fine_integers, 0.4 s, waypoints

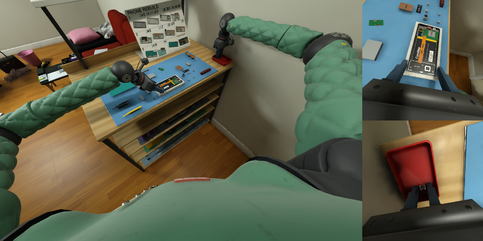R 925 -497 20, 0 0 -100, -41 91 0, 23. L 684 -20 40, 28 -61 -74, -91 -41 0, 76. Base. Camera 132 -19 506, 53 -13 -83, -24 -97 0
92486,-49700,2030,-6602,30688,-5,2317,68450,-1957,3979,21966,-14220,8472,7569,0,0,0

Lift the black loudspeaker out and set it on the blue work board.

92469,-49707,2051,-6603,30688,-6,2317,68440,-1887,3653,21974,-14225,8463,6969,5,0,2
